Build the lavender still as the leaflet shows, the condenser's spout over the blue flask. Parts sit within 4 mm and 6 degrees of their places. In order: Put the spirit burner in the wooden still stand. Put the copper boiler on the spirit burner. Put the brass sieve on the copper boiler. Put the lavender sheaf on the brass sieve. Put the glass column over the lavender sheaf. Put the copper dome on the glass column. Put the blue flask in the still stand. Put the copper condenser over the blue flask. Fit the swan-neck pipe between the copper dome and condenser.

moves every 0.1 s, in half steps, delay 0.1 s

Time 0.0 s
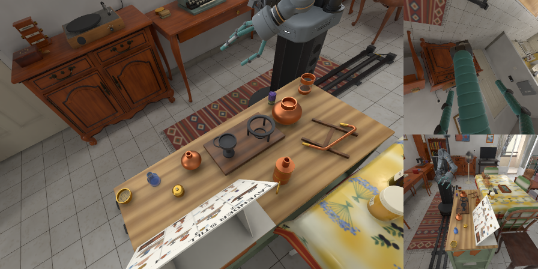C552 R511619444423561518496523403128e565530470

hold
B503500502
B509500506
B518499512
B528499519
B537499525
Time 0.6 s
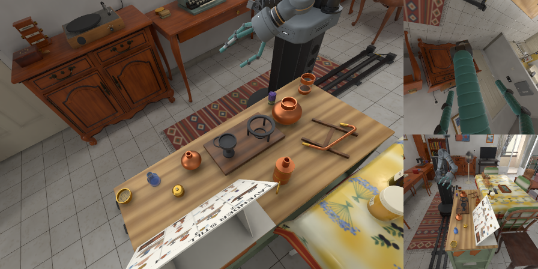C552 R509619439422561515498523403128e563530467

B545497529
B551496534
B557495538
B561492541
B564489543
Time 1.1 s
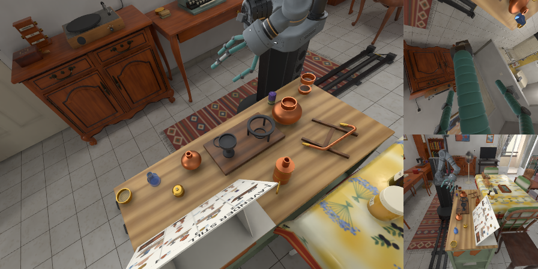C552 R497619411421561504512523403128e545530446

B566487544
B566485544
B565483544
B562481542
B558480540
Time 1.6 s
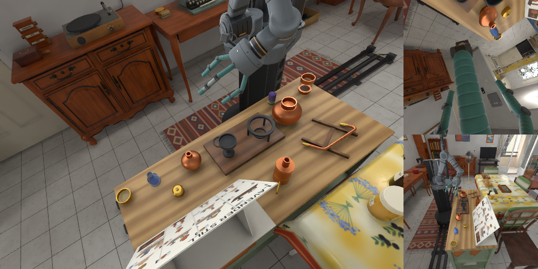C552 R483619381421561491528523407128e525531423

B552481537
B546481534
B539482529
B532485523
B524488517
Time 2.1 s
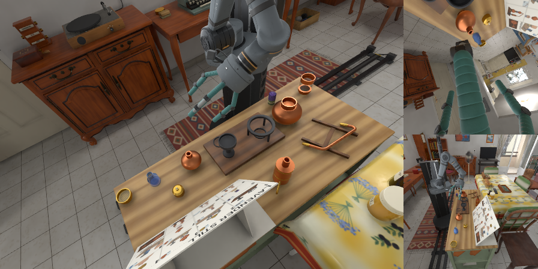C552 R475619362423561482539523411128e513531410

B515492512
B507497506
hold
hold
hold
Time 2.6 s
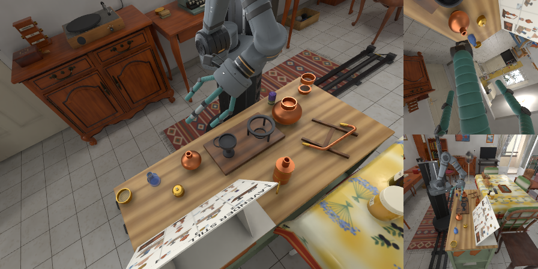C552 R474619358423561480541523412128e509530406

hold
hold
hold
R494508493497508496460
R489516486494516491460
R486522480491524487460
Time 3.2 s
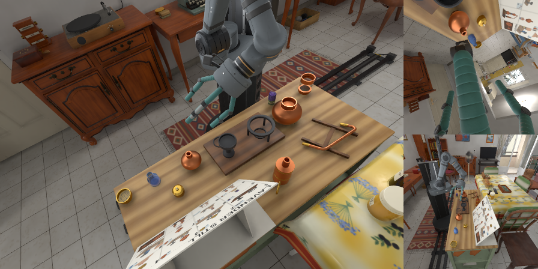C552 R473620357424562482538521410127e509531403

R483524479489528486460
R483526475489528484460
R483526475489528484460
R483526477489530484460
R483526477489528484460
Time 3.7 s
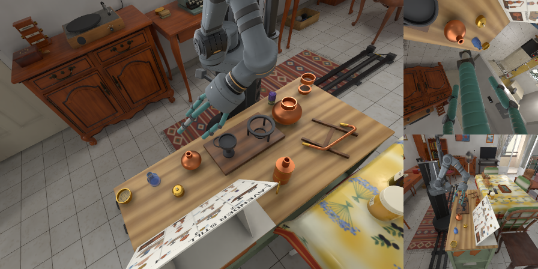C552 R468627351430571496514508401086e505536394

R483526475489528484460
R483526475489528484460
R485528475489530484465
R485528475489530484500
R485526475489528484500
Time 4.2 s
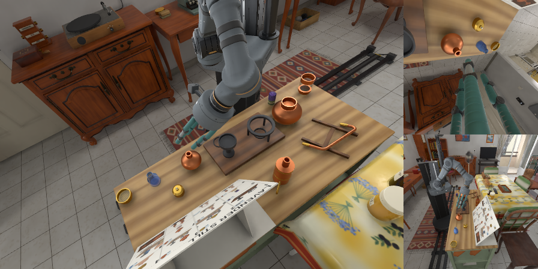C552 R463635344442581506485497401041e498541385

R483526475487528484500
R483526475487528484500
R485526475488528482500
R485526475488528482500
R484526473489530484500
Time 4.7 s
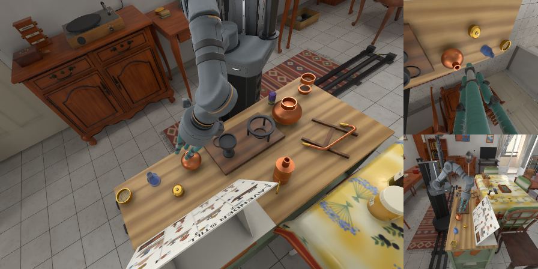C552 R459642337458590511457491410028e489547379

R484526473489530484500
R485526475489528484500
R483526475487528484500
R482526473487530484500
R484526473489530484500
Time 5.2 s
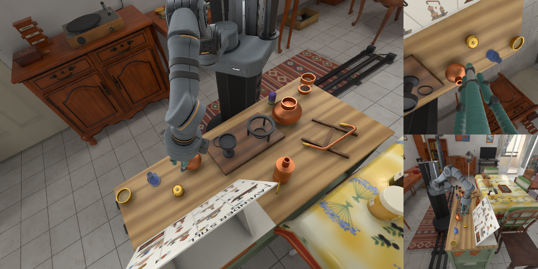C552 R455648331473596511435490425028e482552375

R484524473489528484500
R484524473489528484500
R484524473487530484500
R484526473487528486500
R485522475489526486500
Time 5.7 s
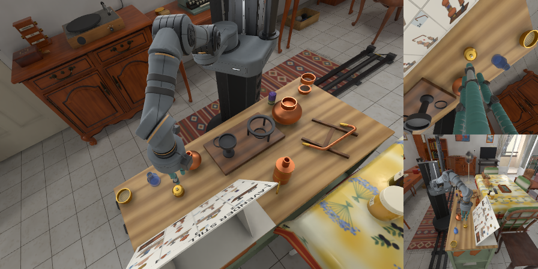C552 R450656323490599506415495448028e472560371

R488518480491522487500
R491512486492516491500
R494506491
hold
R500500500500500500500
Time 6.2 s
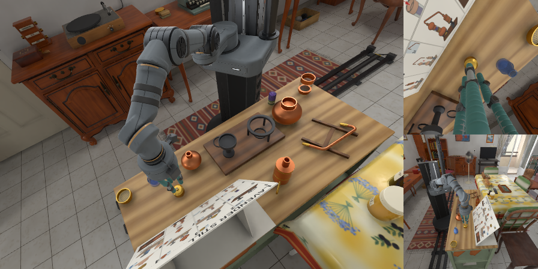C552 R447660319500600500407500464028e465565370

hold
hold
R496524501
R494546501
R494548501
R496536499
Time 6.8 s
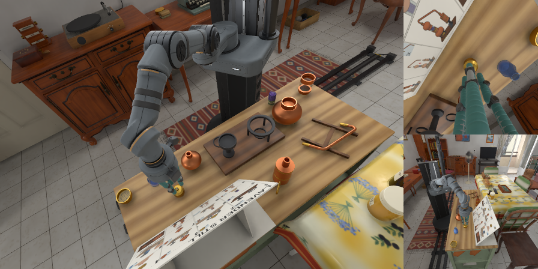C552 R446666319500600500407500464028e464569369

R500520500
hold
hold
hold
R500502498500500500472
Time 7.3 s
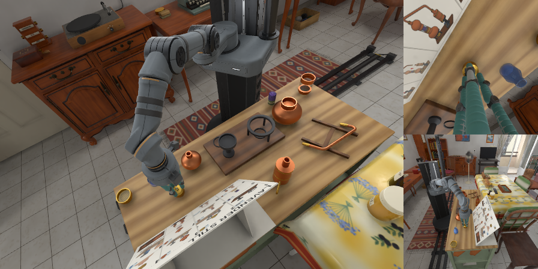C552 R446670319500600500407500464028e464570368

hold
hold
R500500500
hold
hold
